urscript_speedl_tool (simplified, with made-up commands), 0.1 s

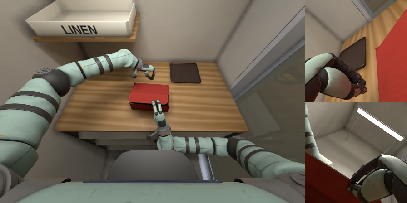R 7 413 255, -26 -5 96, -1 -100 -5, 0, tips 12 38 102, 17 47 104, 0 46 104. L -8 464 466, 16 99 1, -90 15 -41, 0, tips 13 -35 104, 18 -43 106, 4 -43 105. Base. Head 0 52. Camera 1388, 0 84 54, 100 0 0

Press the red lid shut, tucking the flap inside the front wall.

right: speedl(in_tool([-0.004, 0.000, -0.001, 0.00, 0.00, 0.00]), a=5)
right: rq_move(255)
right: set_thumb([0.000, 0.000, 0.000])
right: set_index([0.000, 0.000, 0.000])
right: set_middle([-0.003, -0.003, -0.012])
left: speedl(in_tool([0.038, -0.005, 0.112, 0.00, 0.00, 0.00]), a=5)
left: rq_move(255)
left: set_thumb([0.010, -0.033, -0.021])
left: set_index([0.001, 0.028, -0.014])
left: set_middle([0.000, 0.011, -0.003])
set_base([0.000, 0.000, 0.00])
set_head([0.00, 0.00])
